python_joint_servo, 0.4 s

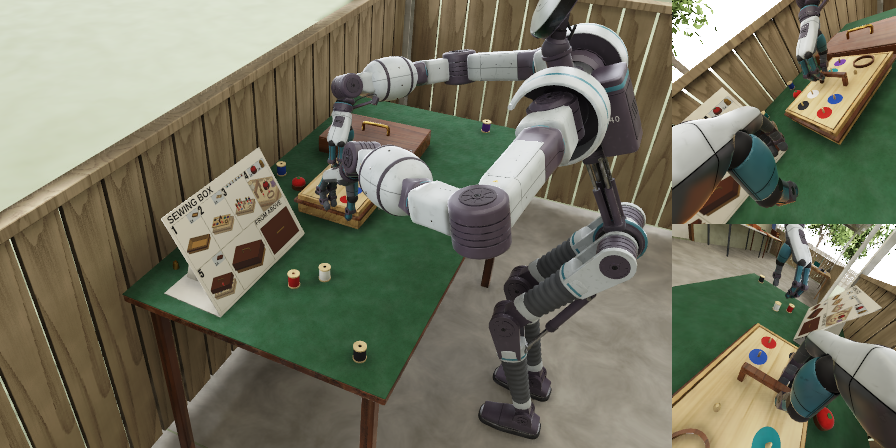R joints 95 27 -76 86 98 -66 -39, 709 71 111, -9 -1 -100, -5 100 0, 8, tips 21 40 152, 27 69 153, 5 68 153. L joints 93 89 -79 127 70 -45 20, 571 374 161, 0 0 -100, -91 42 0, 56, tips 21 -20 153, 30 -96 155, 6 -96 155. Torso joints 451. Base. Camera -83 1699 1158, 37 -73 -58, -89 -45 1
right.servo_j([1.662, 0.463, -1.333, 1.506, 1.703, -1.147, -0.685])
right.gripper.move(0.008)
right.move_thumb(0.021, 0.040, 0.152)
right.move_index(0.027, 0.069, 0.153)
right.move_middle(0.005, 0.068, 0.153)
left.servo_j([1.618, 1.546, -1.378, 2.219, 1.220, -0.783, 0.351])
left.gripper.move(0.056)
left.move_thumb(0.021, -0.020, 0.153)
left.move_index(0.030, -0.096, 0.155)
left.move_middle(0.006, -0.096, 0.155)
torso.move(0.451)
base.move(0.000, 0.000, 0.000)

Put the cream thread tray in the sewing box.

right.servo_j([1.666, 0.464, -1.348, 1.502, 1.711, -1.136, -0.690])
right.gripper.move(0.000)
right.move_thumb(0.023, 0.070, 0.141)
right.move_index(0.029, 0.049, 0.144)
right.move_middle(0.006, 0.058, 0.148)
left.servo_j([1.619, 1.547, -1.377, 2.219, 1.221, -0.784, 0.351])
left.move_middle(0.006, -0.096, 0.154)
